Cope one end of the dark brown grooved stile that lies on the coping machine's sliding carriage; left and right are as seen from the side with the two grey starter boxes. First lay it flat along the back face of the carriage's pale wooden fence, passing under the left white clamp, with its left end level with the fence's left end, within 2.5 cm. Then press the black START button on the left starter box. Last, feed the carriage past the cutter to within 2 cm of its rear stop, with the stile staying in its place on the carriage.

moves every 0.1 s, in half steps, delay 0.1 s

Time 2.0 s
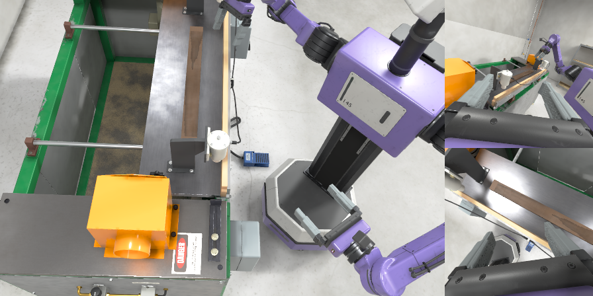C560 R517724489470590468438507578094e573737547 L567705337444507583582491556094e669682331

hold
R496510501500494502500
R487524505498484502500
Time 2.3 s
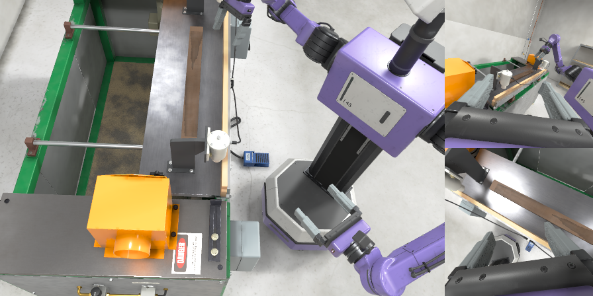C560 R517724489470590468438507578094e573737547 L567705337444507583582491556094e669682331

R476542509497472504500
R466556516495464505500
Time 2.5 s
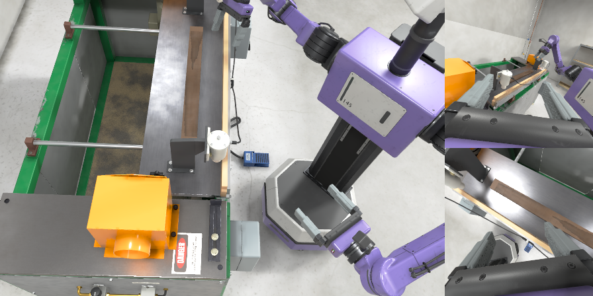C560 R516726490472590466433507574094e574738547 L567705336444507583582491556094e669682331

R462564517494458507500
R460568516494458507500
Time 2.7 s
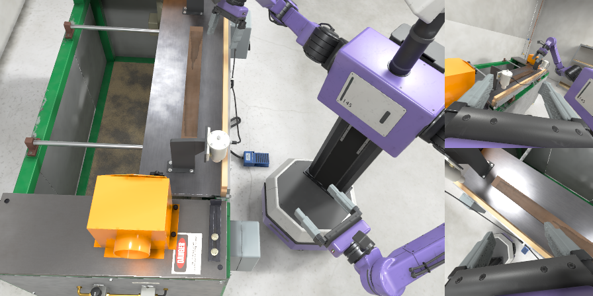C560 R513731491474589461425507566094e576740547 L567705337444507583582491556094e669682331

R460566516494456507500
R462566517494458507500
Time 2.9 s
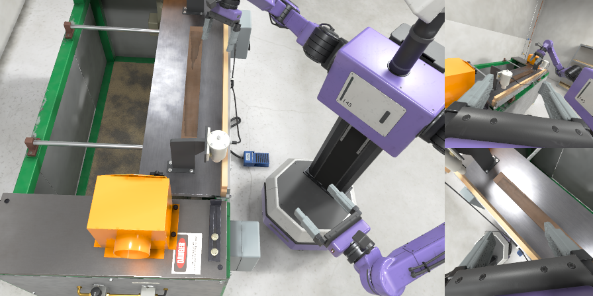C560 R509737492478587457417506555094e578743547 L567705337444507583582491556094e669682331

R462568517494456507500
R462570517494458507500
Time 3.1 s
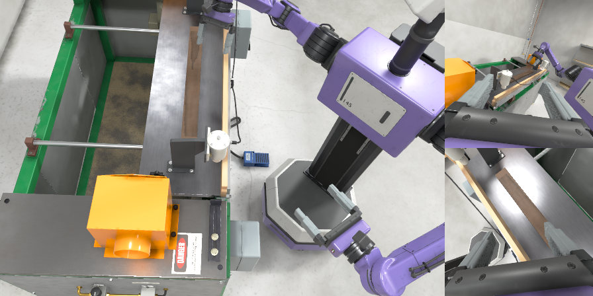C560 R506743494483586452410505543094e579744546 L567705337444507583582491556094e669682331

R458574516494458507500
R456582514496458507500
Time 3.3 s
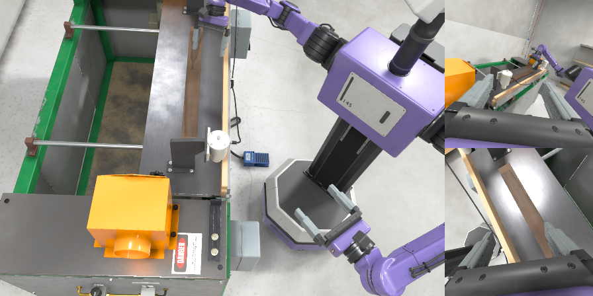C560 R502750495488585449405504530094e579745546 L567705337444507583582491556094e669682331

R453590509496464507500
R454596503497470505500
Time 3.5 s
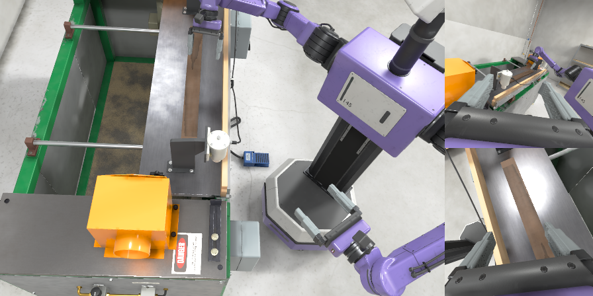C560 R498757497493584446401503517094e577744546 L567705337444507583582491556094e669682331

R458592497497478504500
R462586494499484504500
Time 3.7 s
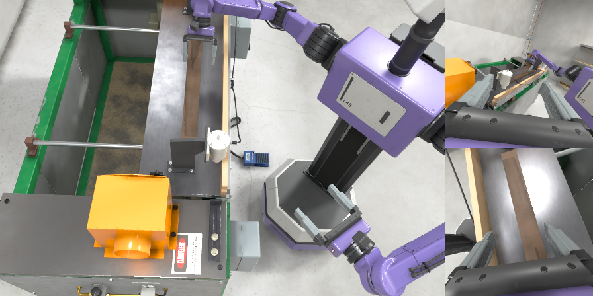C560 R494766497497583445400502508094e575744545 L567705337444507583582491556094e669682331

R472564496499490504500
R486534497
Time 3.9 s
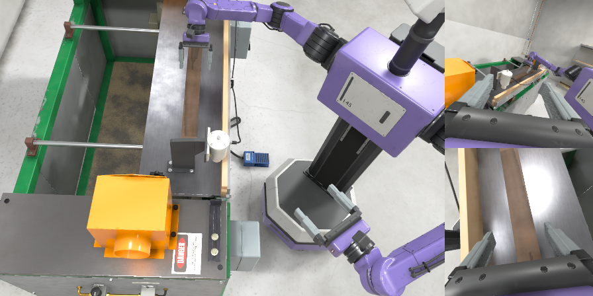C560 R491774496499583444400501503094e572744544 L567705337444507583582491556094e669682331

hold
hold
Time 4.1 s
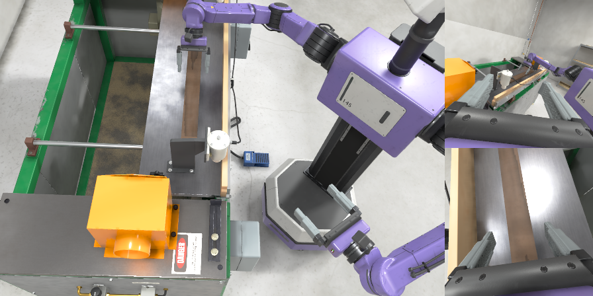C560 R490777496499583444400500501094e571745544 L567705337444507583582491556094e669682331

hold
R500502498500500500493
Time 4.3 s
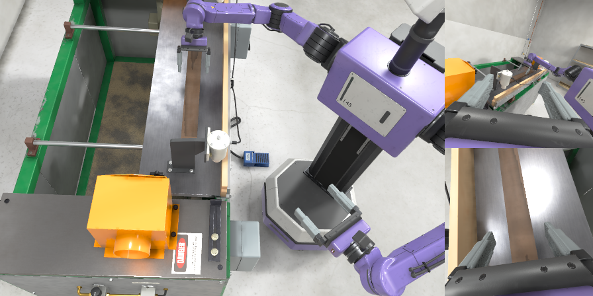C560 R490776496499583444400500502094e571745544 L567705337444507583582491556094e669682331

R499522494
R498542487500500500494
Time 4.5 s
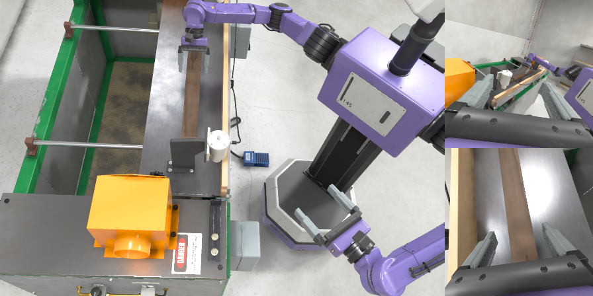C560 R490777496499583444400500502087e572745544 L567705337444507583582491556094e669682331

R499556485
R501554484
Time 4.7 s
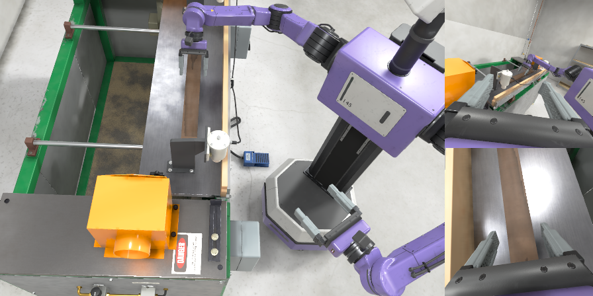C560 R490781495499583444400500502081e572746543 L567705337444507583582491556094e669682331

R502538490
hold
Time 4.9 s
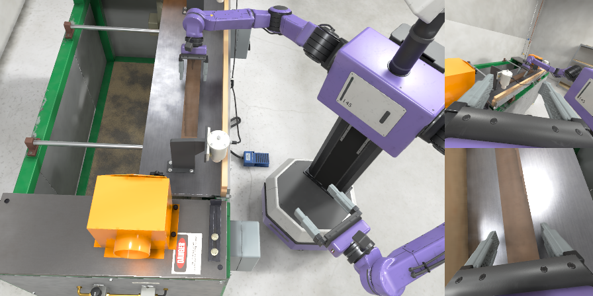C560 R490786493499583444400500502081e572747543 L567705337444507583582491556094e669682331

hold
R500498500500500500463
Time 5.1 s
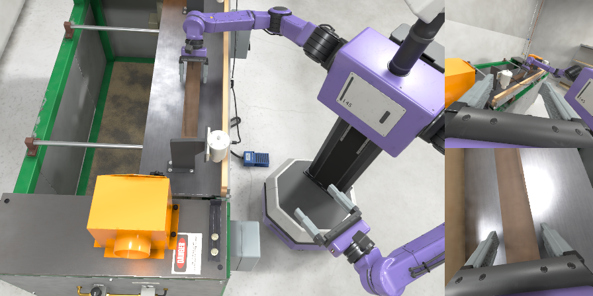C560 R490787493499583444400500502081e572748542 L567705337444507583582491556094e669682331

hold
hold
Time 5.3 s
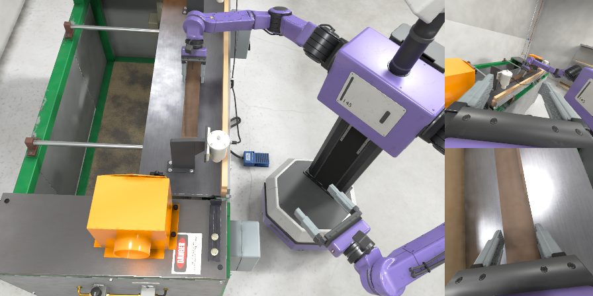C560 R490787493499583444400500502056e572748542 L567705337444507583582491556094e669682331

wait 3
R520500494 L502538502497494495495
R541498488500498500500 L503576507496486491488
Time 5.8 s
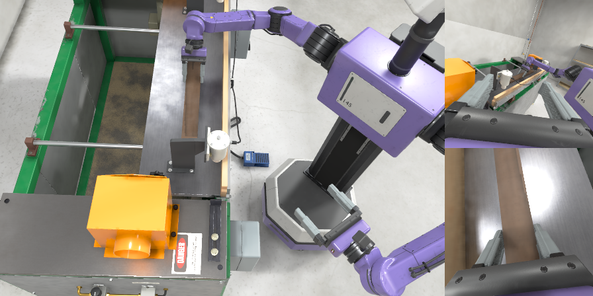C560 R490787493499583444400500502057e572748542 L567705337444507583582491556094e669682331

R566498477500494498500 L504612509494480489500
R577498463500492498500 L509622508493478486494
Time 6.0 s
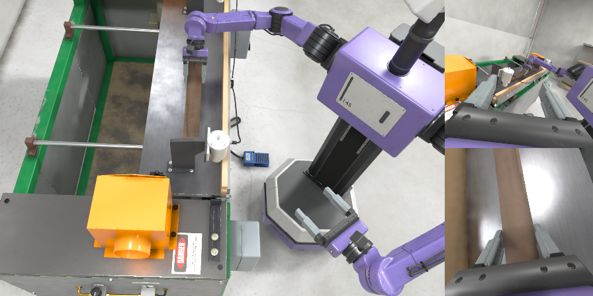C560 R492787492499583444400499502057e574749543 L567711337442510581580490559082e670682331

R566498438500492500500e533522499 L509630508491476486500e504498501
R545498417 L507632507491476484493e498500502
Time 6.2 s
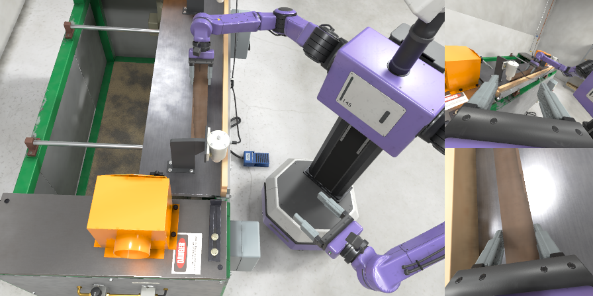C560 R499787490500583444400500500057e579750544 L567721338437513576576488564076e671682331

R522498400 L504632509491476484500e492506498
R507498395 L504630509491476484494e489514494
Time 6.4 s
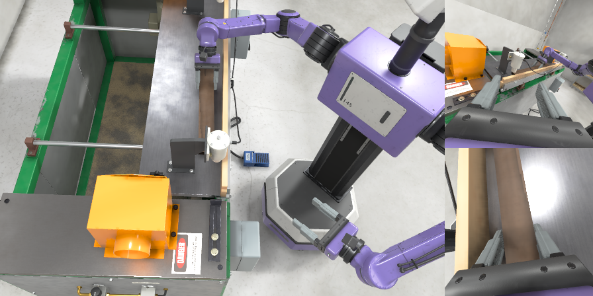C560 R504787483501583444400500498057e581753543 L568733339432518571570487570069e671682331

R502496392 L506630509491476486500e486520491
R500496392 L507632507491476486493e482526488
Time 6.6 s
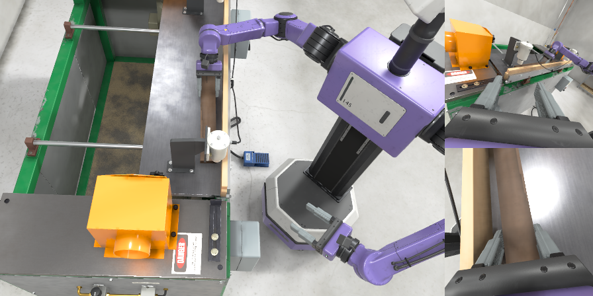C560 R505787474501583444400500498057e578754542 L568745340428523565564486576063e670683330

R501496396 L507632507491476484500e480534486
R499496404 L507630507491476484494e481542484
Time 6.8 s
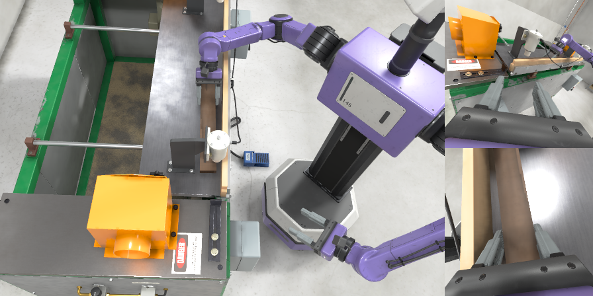C560 R505787464501583444400500498057e574755540 L568757340424528559558485580056e669685329

R500496420 L509630508493476484500e481550482
R500496439 L509628508493476486494e481556482
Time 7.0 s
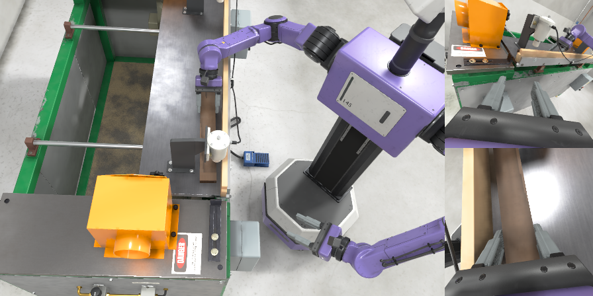C560 R505787455501583445400500498057e569755537 L569769341422533553551485585050e667689328

R499496465 L511630508491476484500
R499496485500498500510 L510630510491476484493
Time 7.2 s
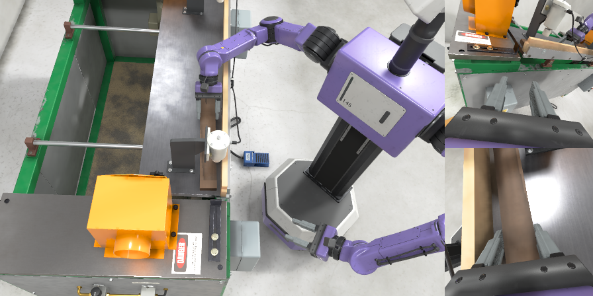C560 R505787449501583444400500498057e565755536 L569780342420537546543484589044e665694326

R498496498500500500509 L511630508491476484500
L509628508491476486494e489588485
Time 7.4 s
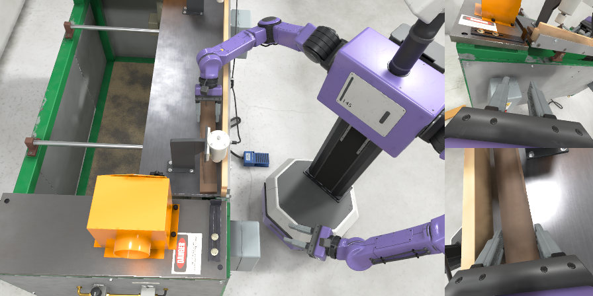C560 R505787447501583444400500497067e564754535 L570795343418544537534485593037e663704323

L509628506491476486500
R500496500 L509630508491476486493
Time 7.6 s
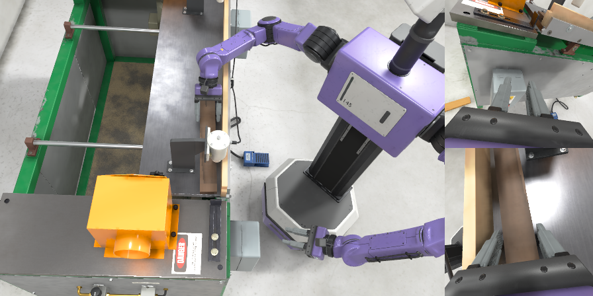C560 R505787447501583444400500498066e564754535 L571804343418547532529486595031e663708323

R500472500 L509630508491476486500e476590505
R496448501 L511628506491476486494e460584516
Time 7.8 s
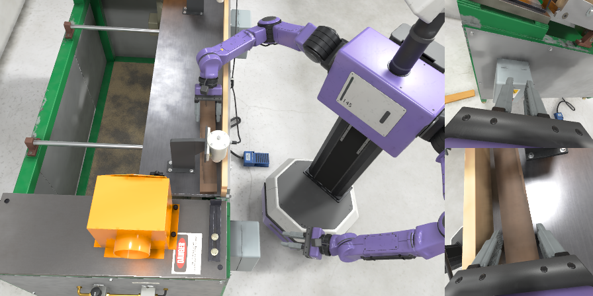C560 R505787447501583444400500498066e564754535 L572815344418552525521487597024e662716322

R470440508 L509626506491476486500
R436454515500502500500 L509628506491476486482
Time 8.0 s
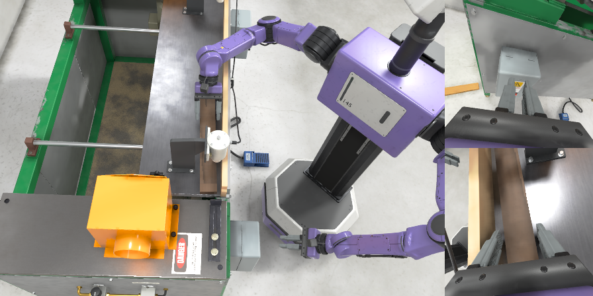C560 R505783447501583444400500498066e563753535 L573827345419556518514489598018e659724323

R402480521500504500500e445440491 L507628506491476486500
R389504522498506500500e440420492 L509630504491474486500
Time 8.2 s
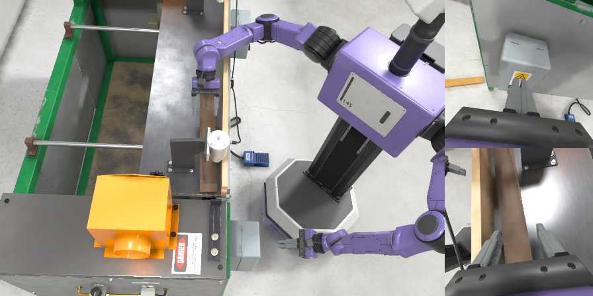C560 R500778448501583444400500498066e559750535 L574839346421560511506491599000e654732326

R409532524500506500500 L509628504491474486500
R442550523500506500500 L511626506491474486500
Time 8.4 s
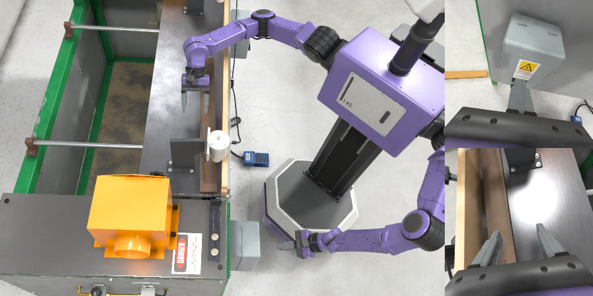C560 R490777450501583444400500499066e554744534 L574850346423564503499493600000e651740330

R483552515 L509616506491478486500
R509542506 L507602504492480488500
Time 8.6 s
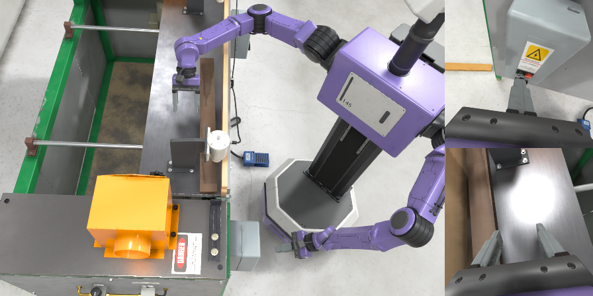C560 R484782452500583444400501501066e551740533 L575862347426567496491495599000e647749335

R535526501 L504566501495486493500
R549512498 L502530498496492497500
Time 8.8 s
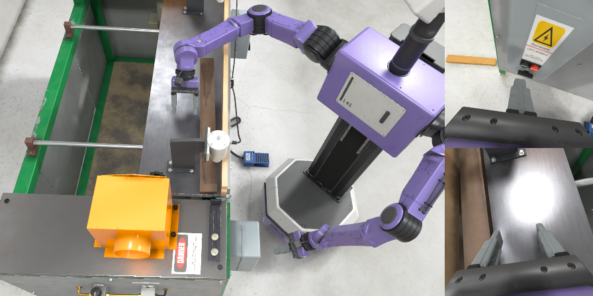C560 R484786453499583444400501502066e552741533 L576872348429570490485498599000e645756341

R551502498
R543500499
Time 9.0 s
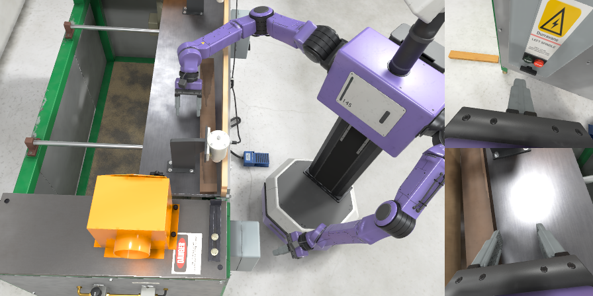C560 R487787453499583444400500502066e555743535 L576876348431571487481499598000e645759344

R531500500
R520500500
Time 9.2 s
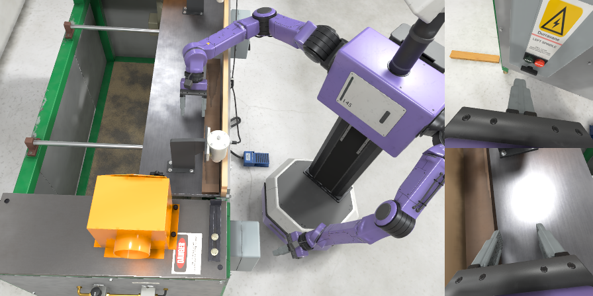C560 R492787453499583444400500502066e558745536 L577876348431571487481500598000e645759344

R512500500
hold
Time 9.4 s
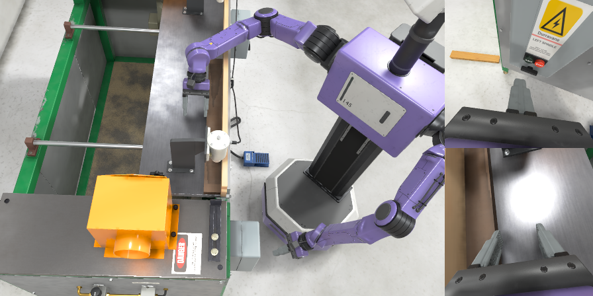C560 R493787453498583444400499502065e559746537 L577876348431571487481500598000e645759344

hold
hold
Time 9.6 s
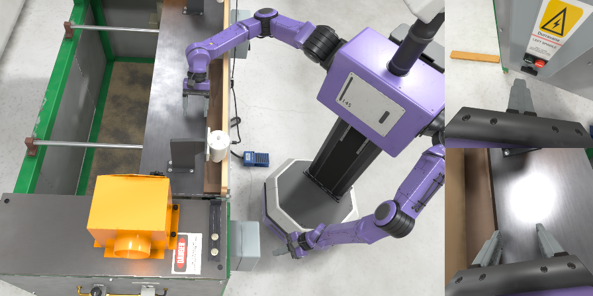C560 R493787453498583444400499502065e559746537 L576876348431571487481500598000e645759344

hold
hold
L502498500
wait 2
R493488503 L479510502
R482472509 L456522503
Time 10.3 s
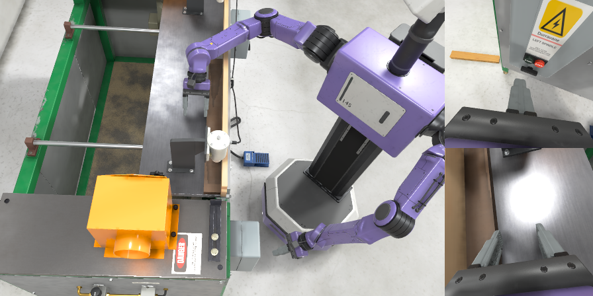C560 R493787453498583444400499503065e559746537 L576876348431571487481500598000e645760345

R485434515502498500500 L438528506
R500404522508500502510 L436524503
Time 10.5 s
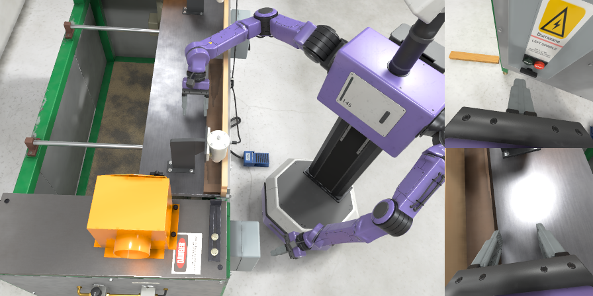C560 R492785453499583444400500502066e558745536 L573878348431571487481500598000e644762347

R526394534511500504500 L444516503
R547406548517500506508 L455508501
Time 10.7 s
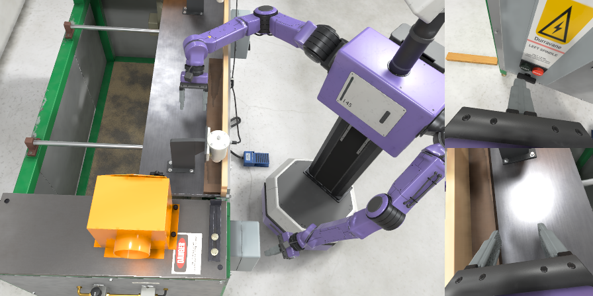C560 R491778455498584445400499502076e558743537 L567880349431571487481500598000e642766353

R566430565517500508500 L465502499
R579452573519500508510 L471498500
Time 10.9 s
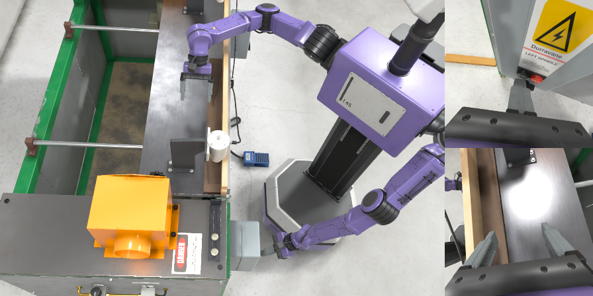C560 R495769459497586449400497502084e560742539 L563881349431571487481500598000e641768358

R586478581517502506500 L482498500
R588500581517502506500 L494498501
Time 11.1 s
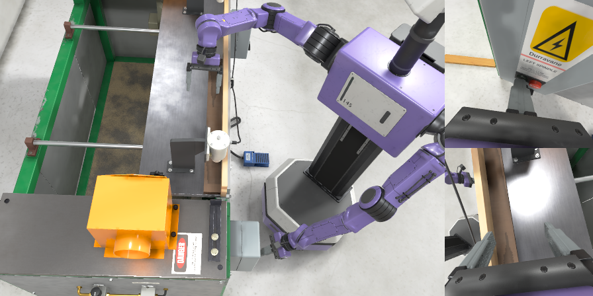C560 R501764465494588454400494502094e565743541 L560881349431571487481500598000e640770361

R576520577518500504500 L520496500
R561536570516500503500 L549492498500500502516
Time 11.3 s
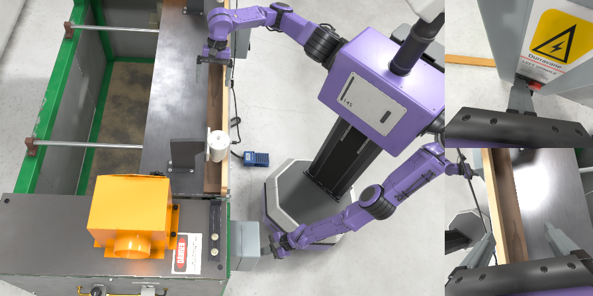C560 R509763473492590458400492503094e574745544 L560881349431571487481500598000e640770362

R534548554512500502500 L578482498
R513558537508500502500 L592470498500500500540
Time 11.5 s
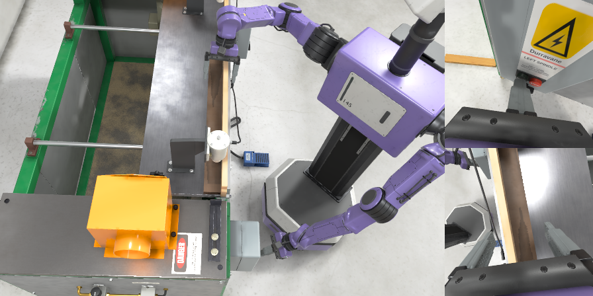C560 R515765479490592463400490502094e583746547 L563881349431571487481500598009e641768357

R494556517 L592446498500500500540
R484550507 L584428499500500500540
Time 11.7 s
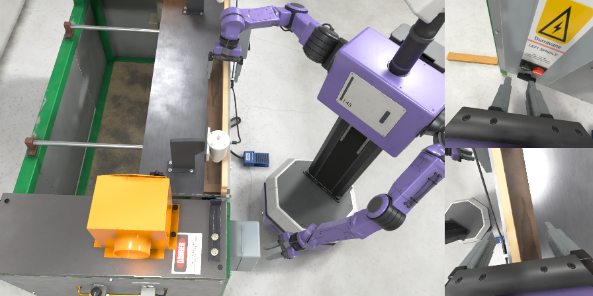C560 R517770483489593465401489502094e588747547 L571879348430571486481500598046e643763349

R487532502 L570422498500500500538
R494516501e497508495 L557432499
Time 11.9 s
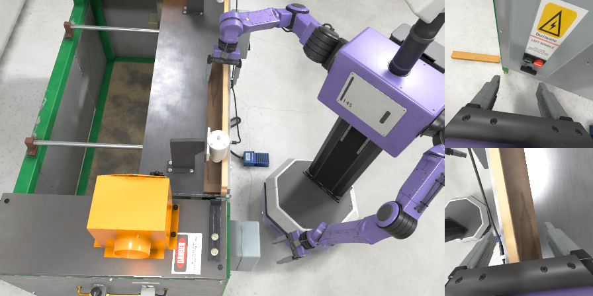C560 R516775484490593466401490502094e589748547 L579873348431571486481500598085e646756341

L537456499
hold
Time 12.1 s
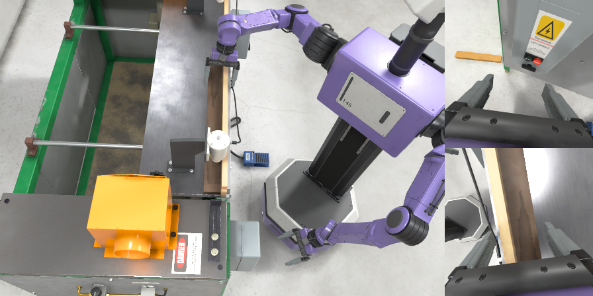C560 R515777484490593466401490502094e588748547 L585866348431571486481500598094e649750335

hold
hold
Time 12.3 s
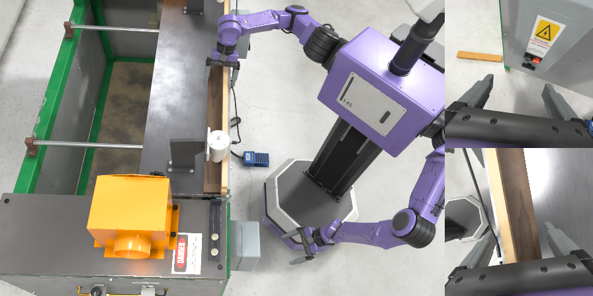C560 R515777484490593466401490502094e589749547 L587864348431571486481500598094e650748333

hold
hold
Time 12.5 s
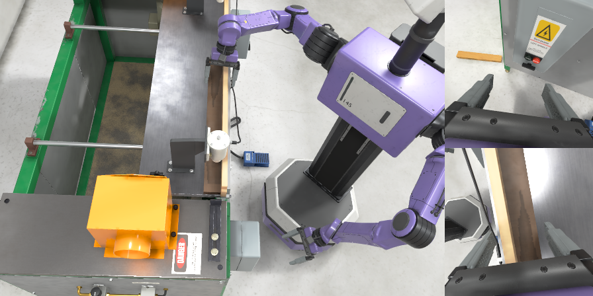C560 R515777484490593466401490502094e589749547 L587864348431571486481500598094e650748333

hold
L500500498
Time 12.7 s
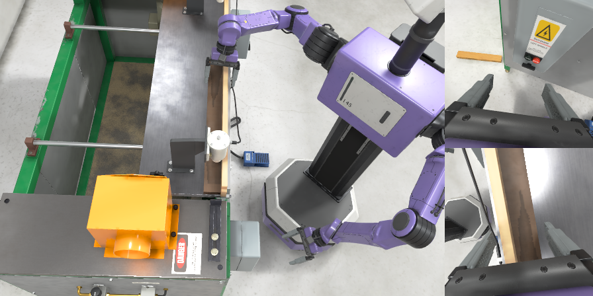C560 R515777484490593466401490502094e589749547 L587864348431571486481500598094e650748333

hold
hold
hold
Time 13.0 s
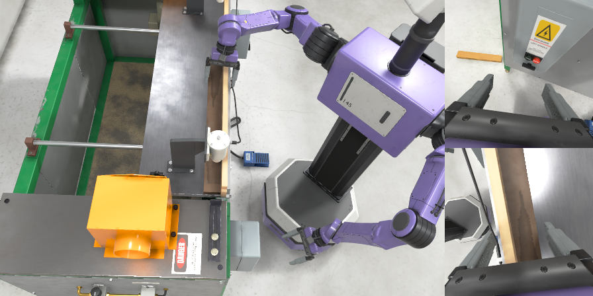C560 R515777484490593466401490502094e589749547 L587864348431571486481500598094e650748333

R490498500
R478498500
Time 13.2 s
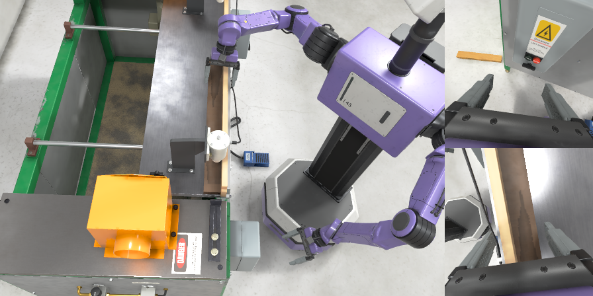C560 R515777484490593466401490502094e588749547 L587864348431571486481500598094e650748333

R465498499502500502500
R459498502503500505500
